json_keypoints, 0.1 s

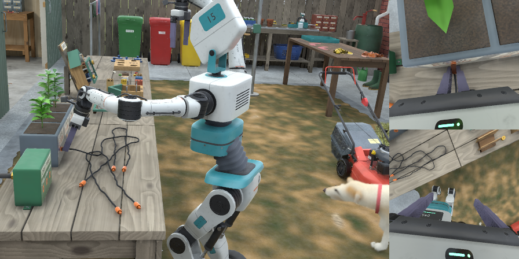R 342 -148 469, 0 0 -100, 0 -100 0, 128. L 551 454 57, 31 19 -93, 53 -85 0, 14. Base. Camera -699 1881 775, 39 -86 -31, -90 -43 6
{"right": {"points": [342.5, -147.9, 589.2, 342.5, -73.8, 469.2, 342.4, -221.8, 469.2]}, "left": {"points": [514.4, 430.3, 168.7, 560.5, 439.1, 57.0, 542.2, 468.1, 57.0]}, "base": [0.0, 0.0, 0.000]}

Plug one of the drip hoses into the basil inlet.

{"right": {"points": [341.5, -148.4, 589.4, 341.6, -74.3, 469.5, 341.6, -222.3, 469.3]}, "left": {"points": [512.0, 429.2, 170.0, 561.7, 430.8, 57.9, 534.9, 473.4, 58.0]}}
